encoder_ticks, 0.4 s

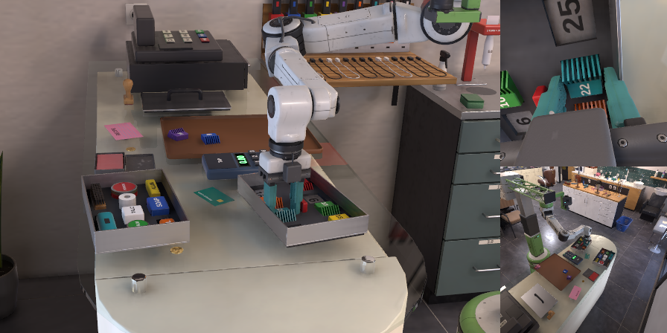R joints 23 80 -104 116 74 -82 -5, 750 224 1033, 0 0 -100, 98 18 0, 46. Torso joints 586. Base. Camera 1082 1466 1660, -19 -90 -38, -98 19 3
2311,2955,866,3368,2895,1112,1988,46,586,0,0,2048

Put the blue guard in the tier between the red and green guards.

2312,2975,883,3379,2920,1104,1993,46,586,0,0,2048
